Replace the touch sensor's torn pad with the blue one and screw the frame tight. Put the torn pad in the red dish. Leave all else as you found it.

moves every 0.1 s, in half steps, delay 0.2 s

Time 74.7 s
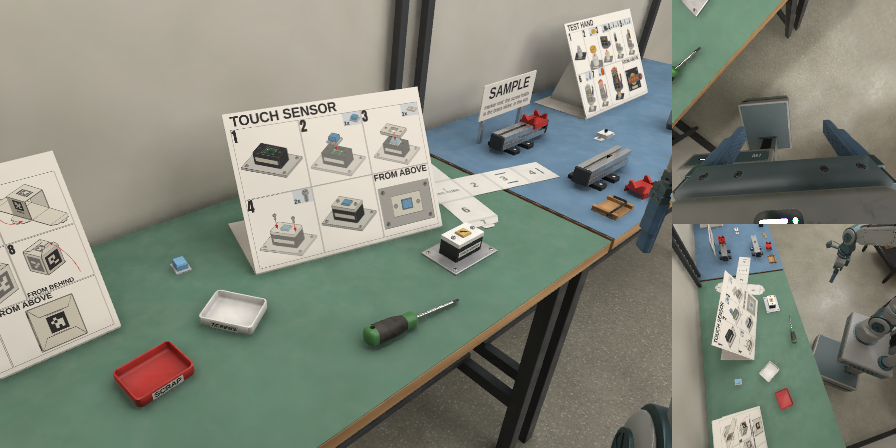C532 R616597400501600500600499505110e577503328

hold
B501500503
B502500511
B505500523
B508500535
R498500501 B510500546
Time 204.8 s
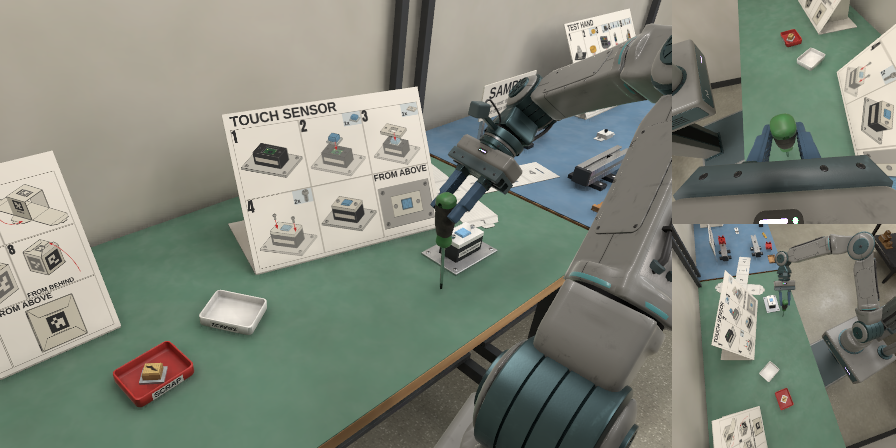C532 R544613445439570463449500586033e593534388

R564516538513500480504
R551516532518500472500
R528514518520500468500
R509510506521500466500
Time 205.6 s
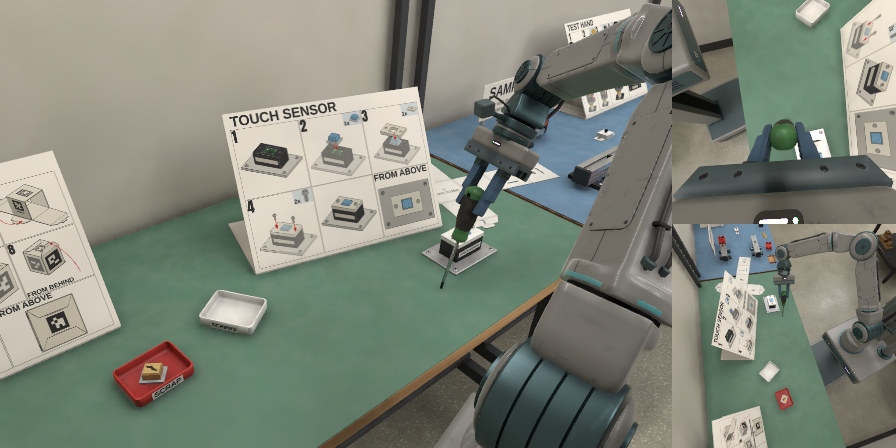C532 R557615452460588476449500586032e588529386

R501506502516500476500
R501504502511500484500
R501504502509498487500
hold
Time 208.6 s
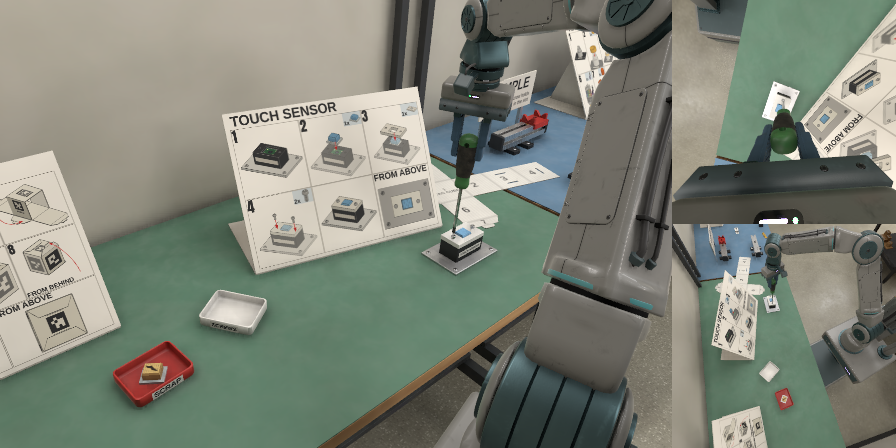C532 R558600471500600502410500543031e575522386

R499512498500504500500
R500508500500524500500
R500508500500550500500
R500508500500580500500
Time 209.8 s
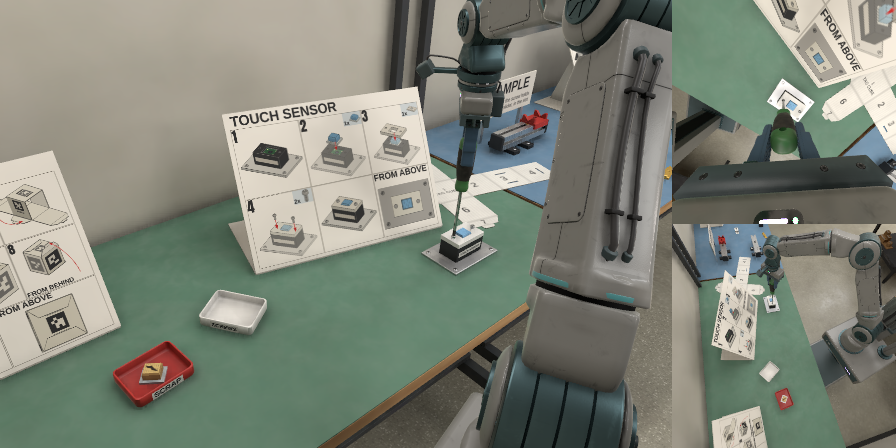C532 R558601471502600500529500596031e566520387

R500508500500616500500
R498508501500616500500
R498508501500616500500
R500508500500616500500
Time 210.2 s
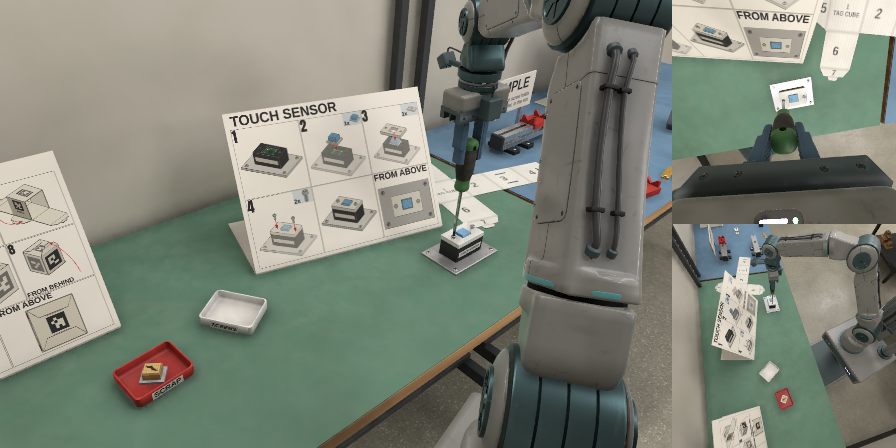C532 R558601471502600499589499546031e560520387

R500508500498616501500e488500503
R498508501498616501500
R497508499500616500500
R497508499500616500500
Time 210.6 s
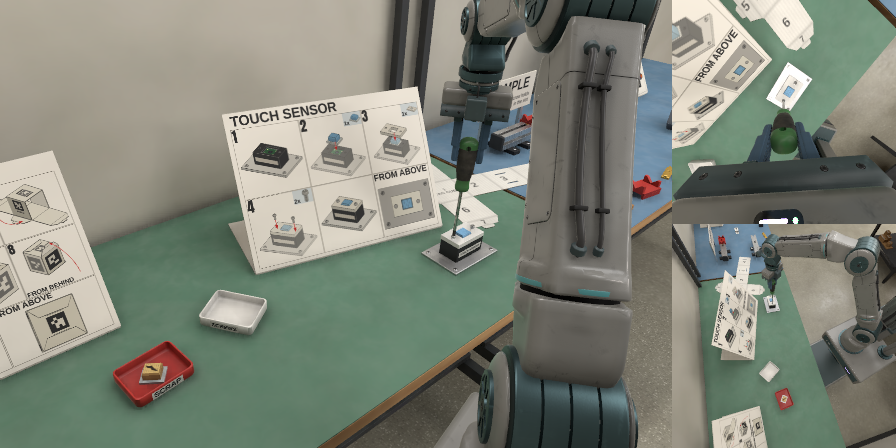C532 R558601471500600498594499467031e556519387

R497508499500616500500
R500508500498616501500
R500508500498616501500
R497508499498616501500
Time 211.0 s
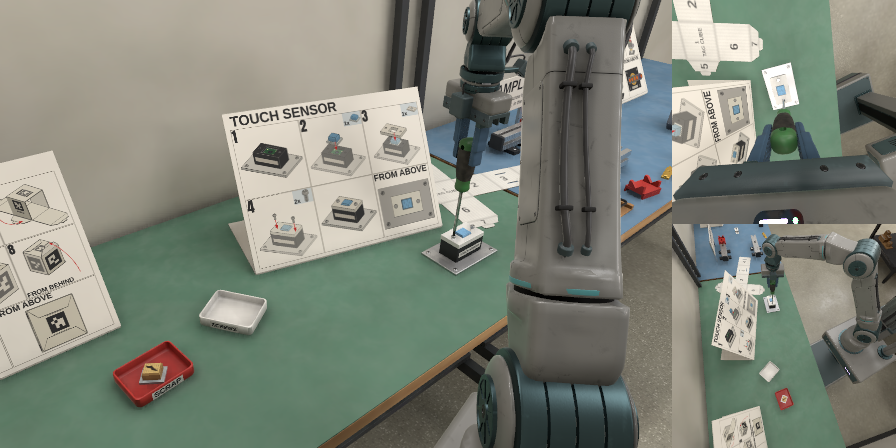C532 R558601471499600499541500409031e552519387

R497508499498616501500e483500499
R497508499498614501500e484500501
R500508500498614501500e481502500
R497508499498616501500e478502502
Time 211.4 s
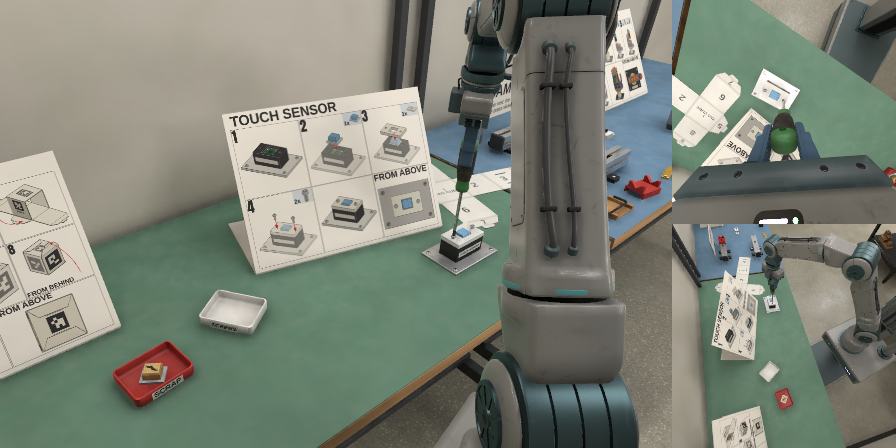C532 R558601471498600501463500407031e547519387

R497508499498616501500e477502500
R497508499498612501500e475502501
R497508499498606501500e476504503
R497506499498582501500
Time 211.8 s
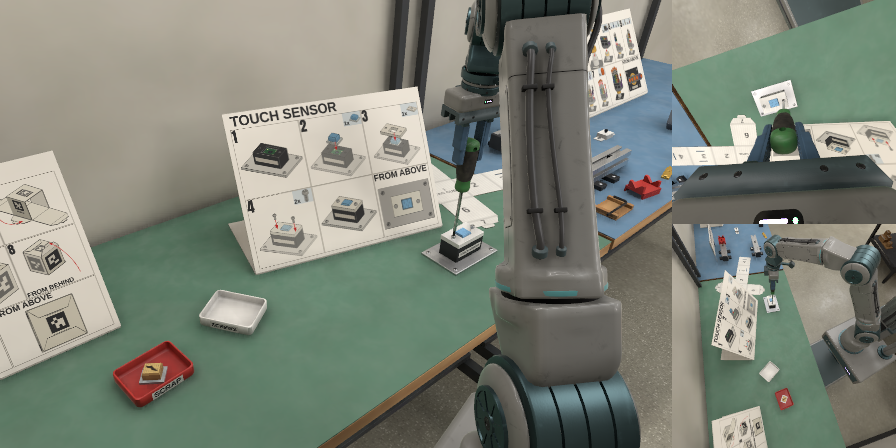C532 R558601471499600502407500462031e543519387

R497508499498556501500e477506505
R498508501498528501500e482506504
Re489504505
hold
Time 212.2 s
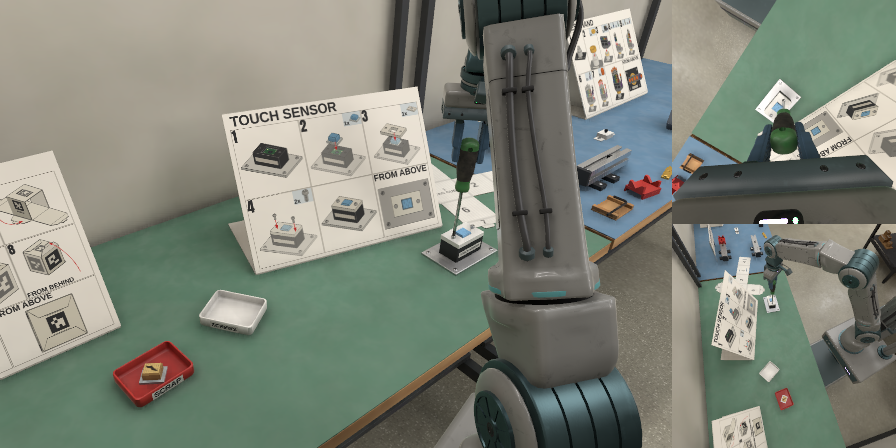C532 R558601471500600502401500514031e538519387

hold
R499498498501494502500
R497490499501484502500
R497488499499464503500
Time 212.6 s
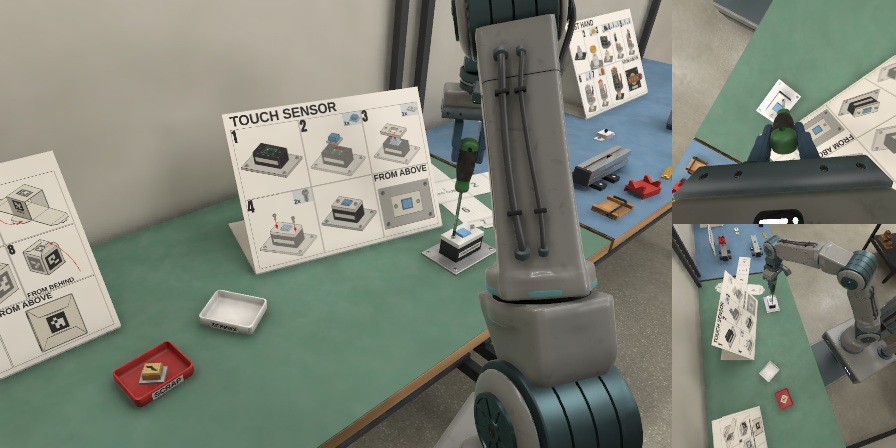C532 R558601471500600502401500514031e537520388

R499492498499442503500
R502498499500414500500
R500498500502394499500
R500496500503382501500
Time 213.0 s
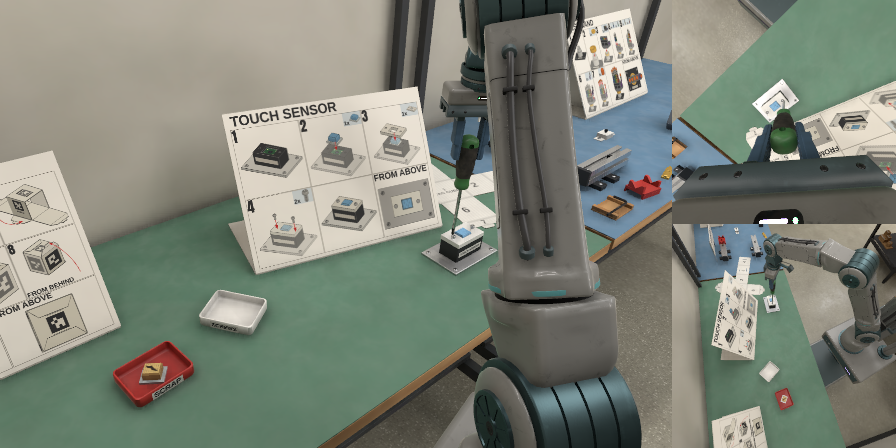C532 R558599471499600501402499483031e539519387

R500496500501380502500
R501498497501380502500
R499498498500380500500
R499498498500380500500
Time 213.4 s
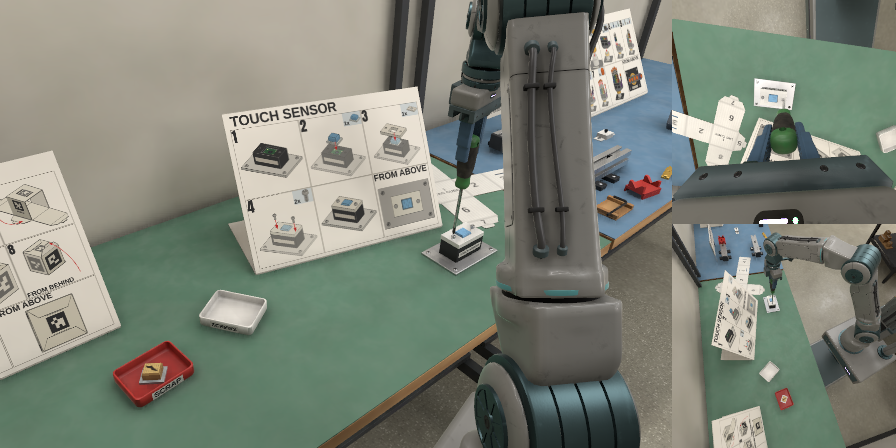C532 R558599471498600501446499416031e543518386

R500498500500380500500e529502501
R500500500501380502500
R502498499501380502500
R499498498500380500500
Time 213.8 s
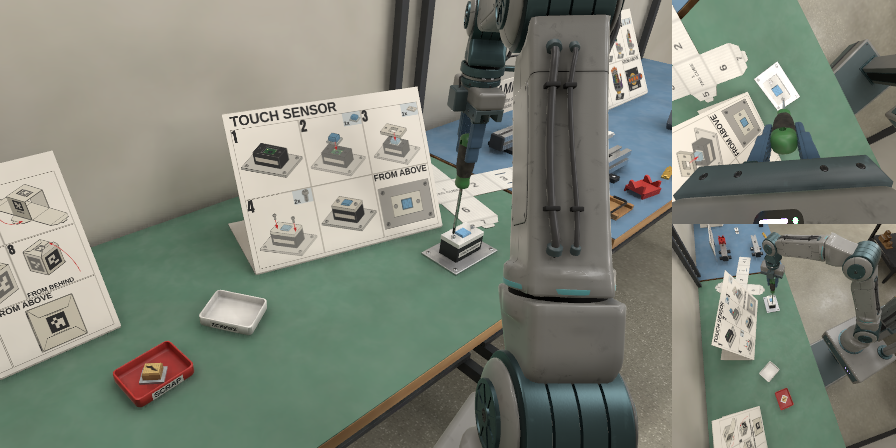C532 R558599471499600499527499404031e548518387

R499498498500380500500
R502498499500380500500
R502498499501380502500
R499500498501380502500
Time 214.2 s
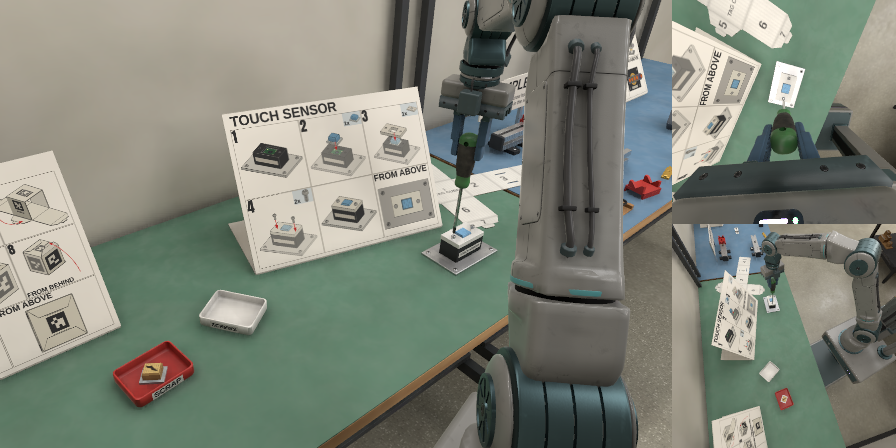C532 R558599471500600498590499457031e552518387

R499500498500380500500
R500498500502380499500e526500496
R500498500501380502500
R502498499501380502500
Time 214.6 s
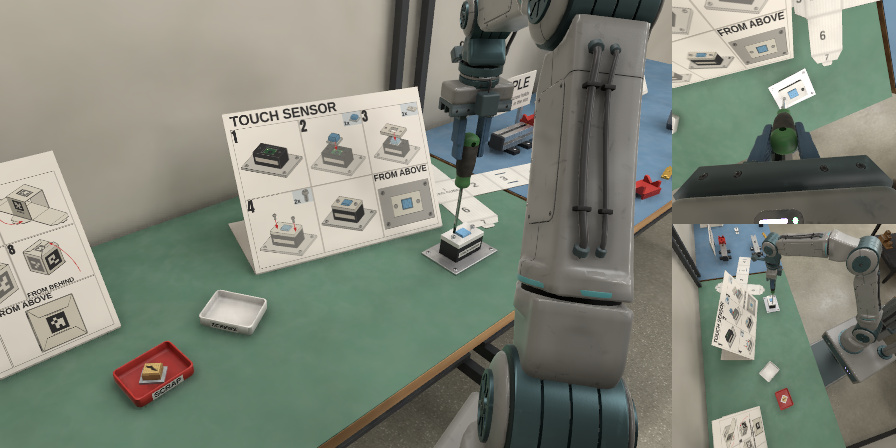C532 R558599470501600498592499539031e556518386

R499498498500380500500
R499498498502380499500
R500498500500380500500
R502498499501380502500
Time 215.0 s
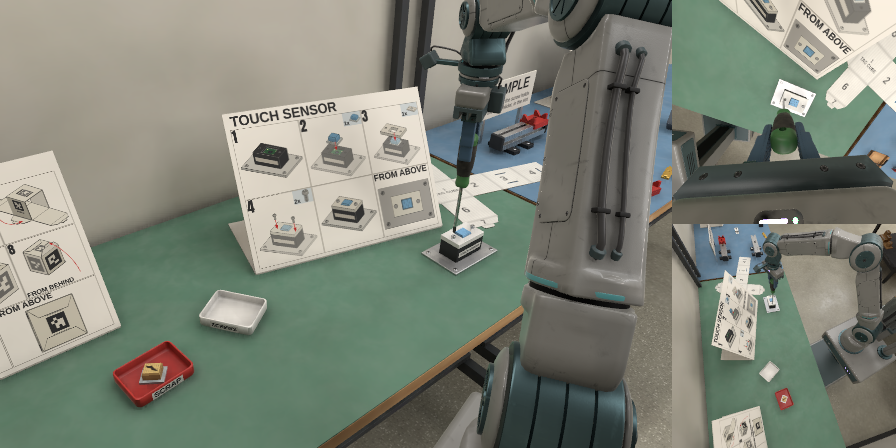C532 R558598470502600500531500595031e561519385

R500498500501380502500
R501498497501380502500e533506496
R499498498500380500500
R500500500500384500500
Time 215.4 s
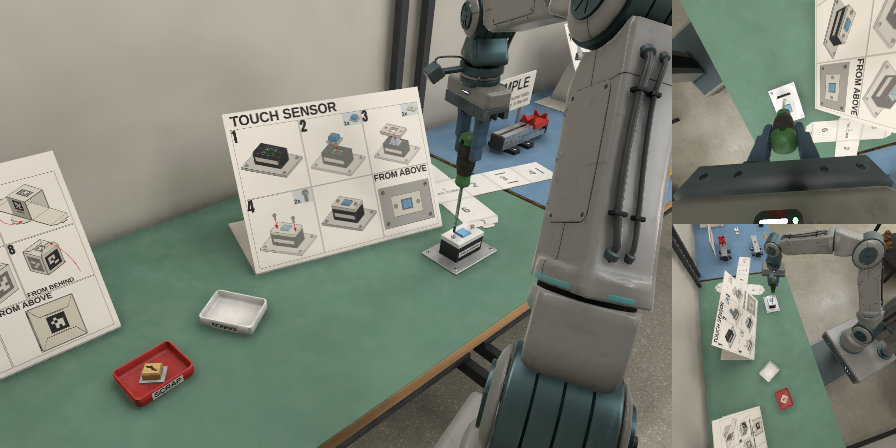C532 R558598470501600502449499586031e566519384

R500498500501390502500
R500498500501414502500
R502498499500442500500
R499500498500470500500
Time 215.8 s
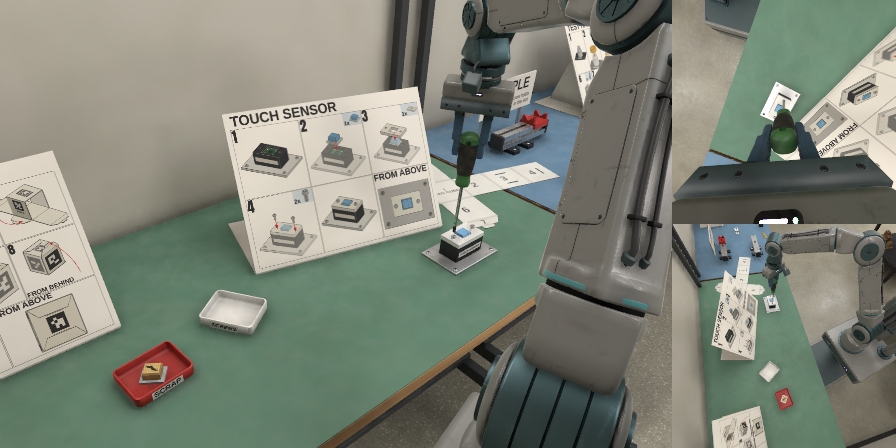C532 R558598470500600502403499524031e572521384

hold
hold
R498498501500500500500
hold
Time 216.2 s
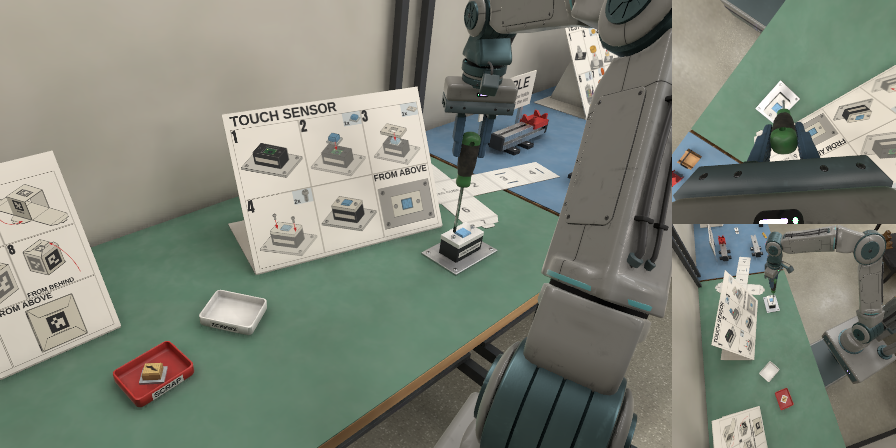C532 R558598470499600502400499505031e574521384

R500500500
hold
hold
R500506504500506500500
R504512510502510499500
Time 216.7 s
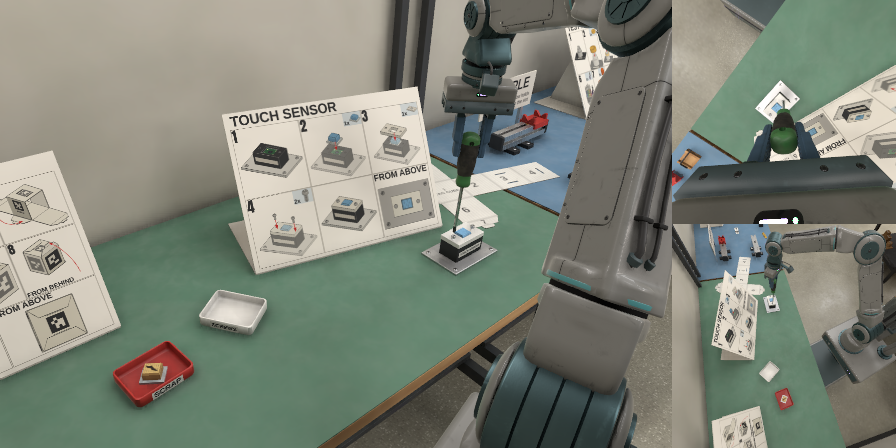C532 R558598470499600502400499505031e574521384

R503516508
R502514503500504500500
R500514500
R500512500500504500500
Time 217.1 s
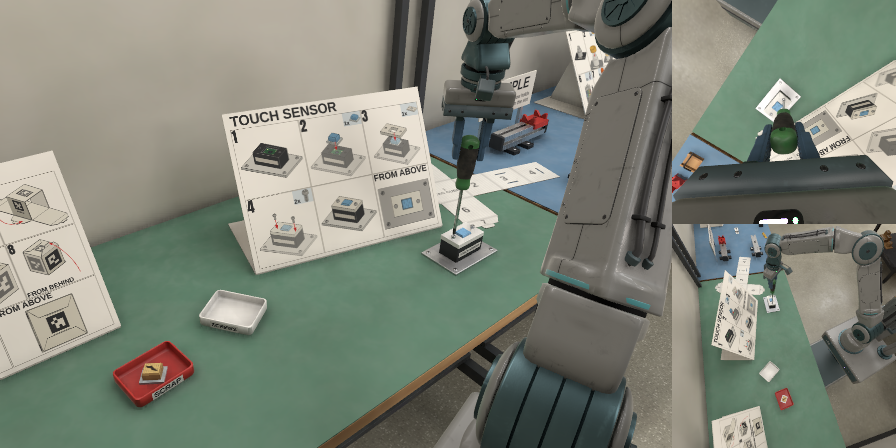C532 R558600471500600502400499510031e574522385

R500510500500526500500
R500510500500554500500
R500510500499586498500e482494502
R500510500499608498500
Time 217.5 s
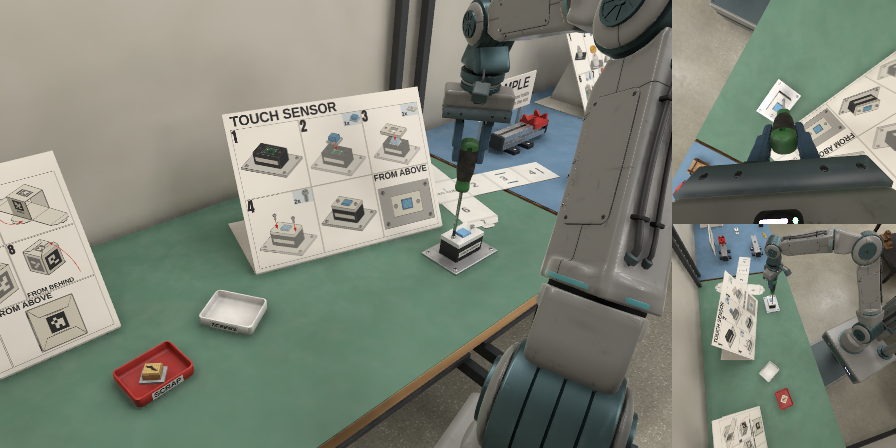C532 R558601471500600502402499522031e574522386

R500510500500620500500
R500510500500622500500
R500510500499622498500
R501510502498622501500
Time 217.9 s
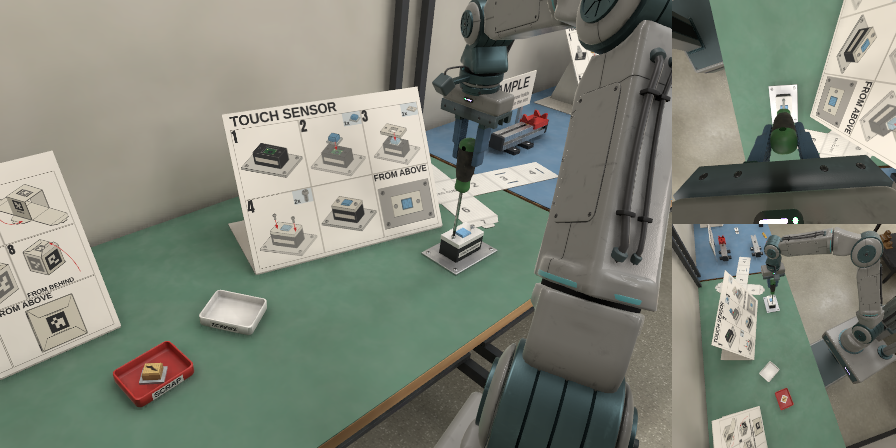C532 R558601471501600502443499582031e569521386

R501510502498622501500
R500510500499622498500
R498508501499620498500
R500508500499620498500e482500504
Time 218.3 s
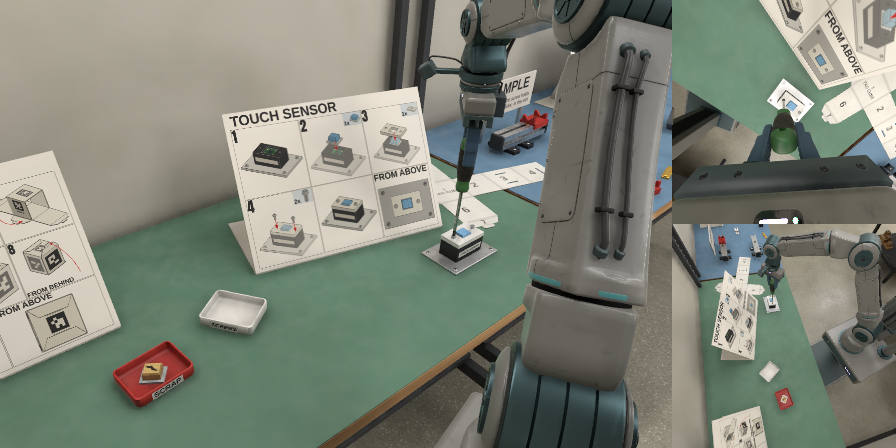C532 R558601471502600500535500594031e561519387

R500508500500622500500e483502503
R500508500500622500500e480500503
R500508500499622498500e479500504
R500508500499622498500
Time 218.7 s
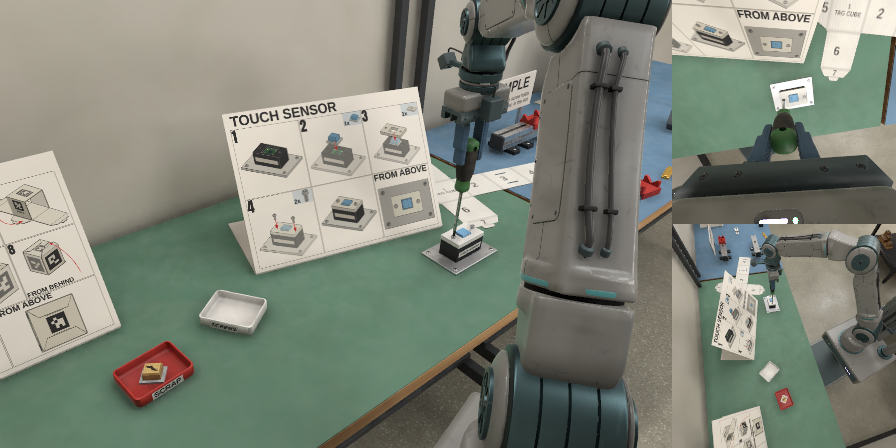C532 R558601471501600498589500546031e558519387

R500508500500622500500
R500508500499622498500
R500508500499622498500
R500508500499622498500
